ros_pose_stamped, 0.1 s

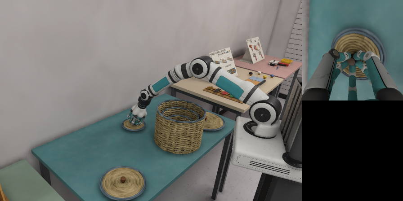R 779 -207 793, 35 -10 -93, -56 77 -30, 16, tips 0 -20 146, 16 -5 146, 8 11 144, -9 11 146, -17 -5 146. Base. Camera 251 1093 1621, 28 -86 -43, -94 -34 7
pose: {position: {x: 0.7792, y: -0.2075, z: 0.7935}, orientation: {x: -0.318, y: 0.929, z: -0.108, w: 0.153}}
gripper: {position: 0.0164}
thumb: {thumb_x: 0.0000, thumb_y: -0.0201, thumb_z: 0.1455}
index: {index_x: 0.0159, index_y: -0.0050, index_z: 0.1458}
middle: {middle_x: 0.0083, middle_y: 0.0115, middle_z: 0.1444}
ring: {ring_x: -0.0088, ring_y: 0.0113, ring_z: 0.1456}
little: {little_x: -0.0174, little_y: -0.0054, little_z: 0.1459}
base: {forward: 0.0000, left: 0.0000, turn_left: 0.000}

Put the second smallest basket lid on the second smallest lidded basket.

pose: {position: {x: 0.7791, y: -0.2077, z: 0.7949}, orientation: {x: -0.318, y: 0.929, z: -0.108, w: 0.154}}
gripper: {position: 0.0019}
thumb: {thumb_x: 0.0000, thumb_y: 0.0014, thumb_z: 0.1322}
index: {index_x: -0.0125, index_y: 0.0039, index_z: 0.1244}
middle: {middle_x: -0.0079, middle_y: -0.0106, middle_z: 0.1252}
ring: {ring_x: 0.0095, ring_y: -0.0132, ring_z: 0.1229}
little: {little_x: 0.0125, little_y: 0.0039, little_z: 0.1240}
base: {forward: 0.0001, left: -0.0002, turn_left: 0.000}
